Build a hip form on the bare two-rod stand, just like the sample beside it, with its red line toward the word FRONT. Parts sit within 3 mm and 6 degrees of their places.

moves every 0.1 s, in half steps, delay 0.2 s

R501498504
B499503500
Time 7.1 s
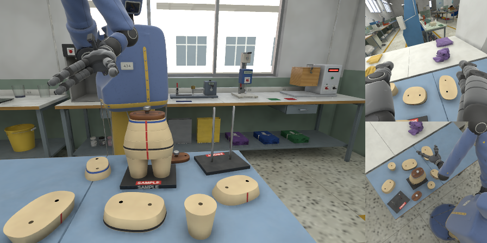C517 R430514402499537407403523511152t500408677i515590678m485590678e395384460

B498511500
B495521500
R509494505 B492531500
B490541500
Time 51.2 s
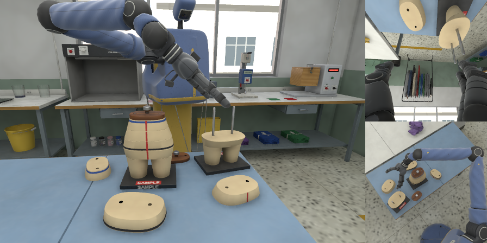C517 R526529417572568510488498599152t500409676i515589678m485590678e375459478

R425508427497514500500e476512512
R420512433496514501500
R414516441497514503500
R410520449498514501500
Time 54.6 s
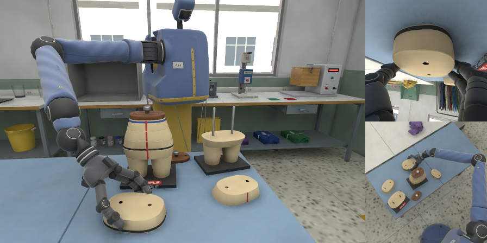C517 R463602378569569477529503596118t500427677i515566678m485568678e357491487

Rt500522502i500483501m500481501
hold
Rt500524500i500480500m500479500
hold
R503496503
R503474503
R507446502
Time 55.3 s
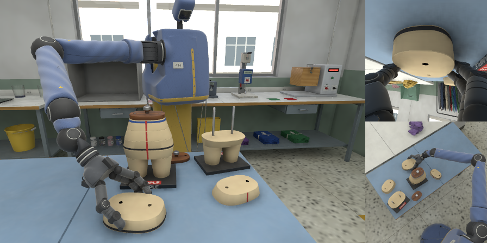C517 R463603378569569477529503596115t500428677i515564678m485566678e357491487

R515418506500496500500
R526404510500492500500
R536400512498490501500
R544400516500490500500e512458493
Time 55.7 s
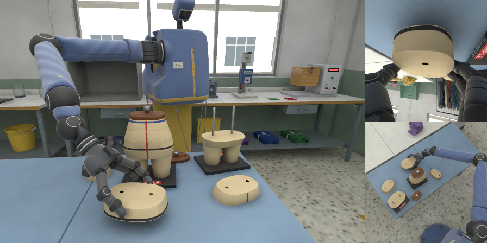C517 R466591378569569478527503596114t500428677i515564678m485566678e355488488

R551402518501488502500
R556404522501486502500
R561408525500484500500
R564412528500484500500
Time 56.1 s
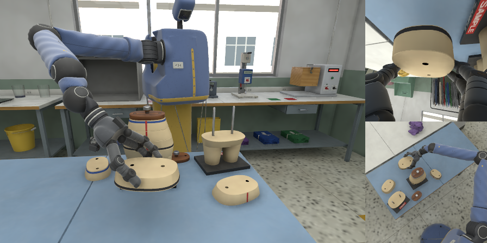C517 R475571381570569483520504598114t500428677i515564678m485566678e356479488

R569416532500484500500e533462481
R573418536500484500500
R573424539500484500500
R572428545500484500500
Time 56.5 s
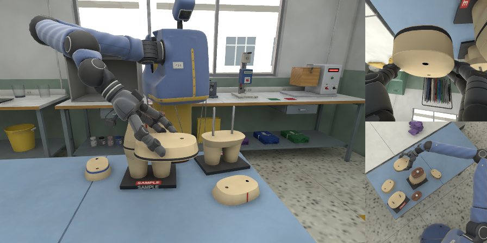C517 R489553388572569491508504600114t500428677i515564678m485566678e361471485

R573430549500486500500
R573434552502486499500e531470485
R573440559502486499500
R573446565500488500500
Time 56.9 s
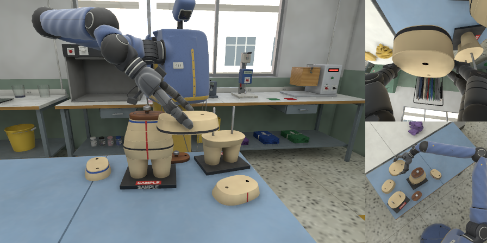C517 R502540396572569498499504600114t500428677i515564678m485566678e367464482

R570456574500488500500
R566460578500490500500e518484493
R562468583e510488497
R560476590e504494499
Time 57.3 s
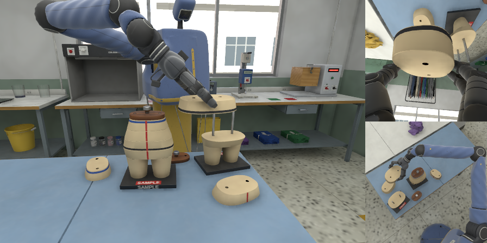C517 R518529409572569505490504599114t500428677i515564678m485566678e372458480

R555486594e502500499
R552492597e503502497
R546504599e503506497
R541514598e500510497
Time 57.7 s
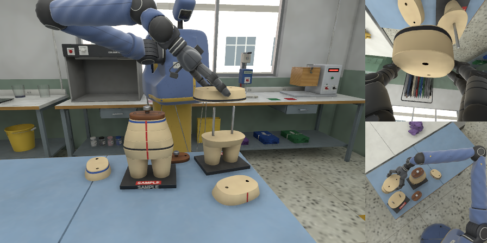C517 R532524431572569506488504599114t500428677i515564678m485566678e373455480

R533524586e503514495
R527530571
R516536549
R507532528
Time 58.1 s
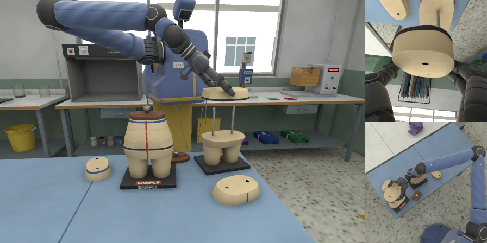C517 R539527448572569506488504599114t500428677i515564678m485566678e374456479

R503520513
hold
R501496504500498500500
hold
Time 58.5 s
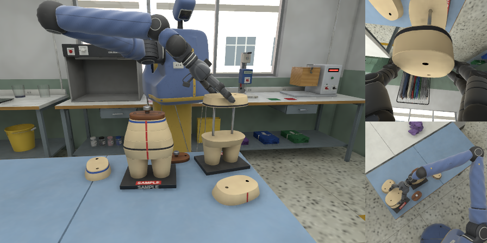C517 R541535455572569506488504599114t500428677i515564678m485566678e375460478

hold
hold
R501502502
R501506502
R503508503500498500500
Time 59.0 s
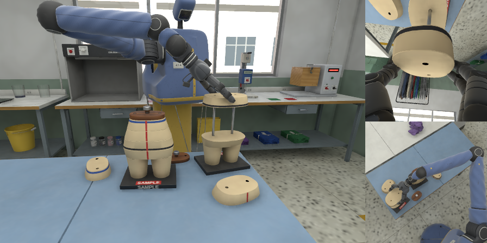C517 R541535455572569507487503599114t500428677i515564678m485566678e375460478

R501506504
R500506503
R500506503
R501508502
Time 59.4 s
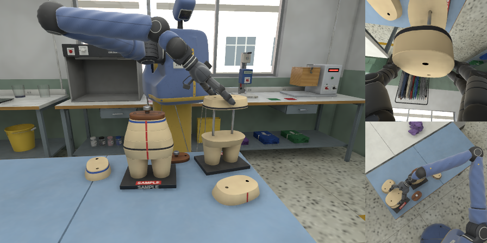C517 R542537455572569508486503599114t500428677i515564678m485566678e375461478

R503508503
hold
hold
R500496503
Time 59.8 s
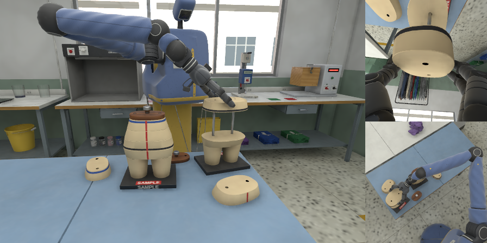C517 R542539455572569508486503599114t500428677i515564678m485566678e375462477

hold
R500500503
R503518503e503508497
R503538503e502512496
R501554502
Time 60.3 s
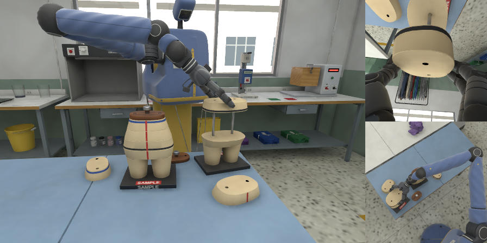C517 R541539455572569508486503599114t500428677i515564678m485566678e375462477

R500562503
R501568504
R503568503
R500562503e507532492
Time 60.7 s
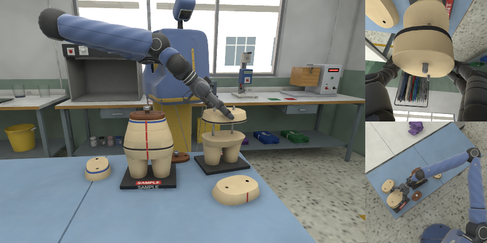C517 R541553455572569508486503599114t500428677i515564678m485566678e376466476

R501550504e508524494
R501536504e505520496
R501524504
R501508502
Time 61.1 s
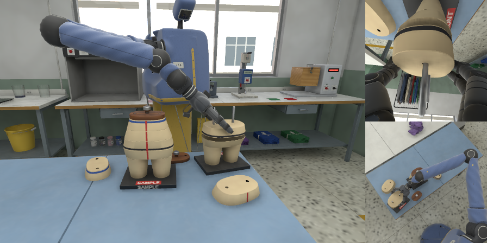C517 R542564455572569508486503599114t500428677i515564678m485566678e378473474

R501500502
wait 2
Rt500517501i500487500m500486500
R500496503t500505500i500496500m500496500
R501496502500500500500t500499500i500501500m500501500
Rt500498500i500502500m500502500
R503496503t500497500i500503500m500503500
